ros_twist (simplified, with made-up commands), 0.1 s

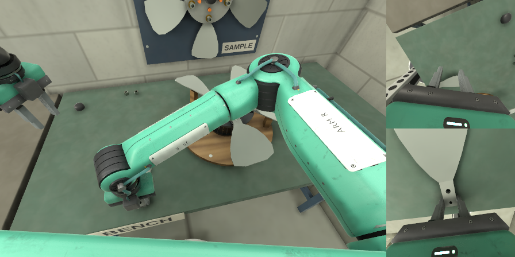R 289 167 2, 0 -1 -100, 30 -95 1, 30. L 423 395 205, 0 0 -100, 97 -25 0, 40. Base. Head 3 50. Camera 131 7 532, 64 3 -77, 5 -100 0

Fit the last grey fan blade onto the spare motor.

right_twist: {linear: {x: 0.039, y: -0.014, z: 0.146}, angular: {x: 0.00, y: -0.03, z: 0.13}}
right_gripper: {position: 0.000}
left_twist: {linear: {x: 0.000, y: 0.000, z: 0.000}, angular: {x: 0.00, y: 0.00, z: 0.00}}
left_gripper: {position: 0.040}
cmd_vel: {linear: {x: 0.000, y: 0.000}, angular: {z: 0.00}}
head: {pan: 0.00, tilt: 0.00}
